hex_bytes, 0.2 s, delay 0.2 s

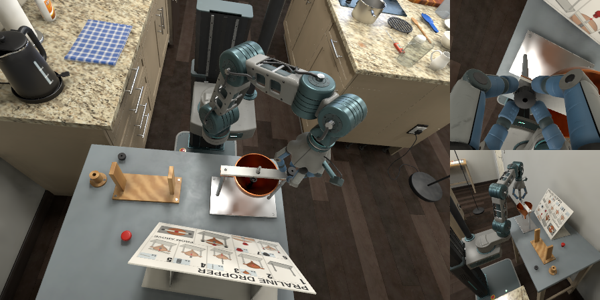R 286 597 304, 0 100 0, -94 0 34, 31, tips 0 -25 157, 25 0 157, 0 25 158, -25 0 157. Base. Camera 846, 12 85 51, 99 -14 0

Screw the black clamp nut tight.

7FF8008047F8804250CD4800800800800800800800800800800800800800800800
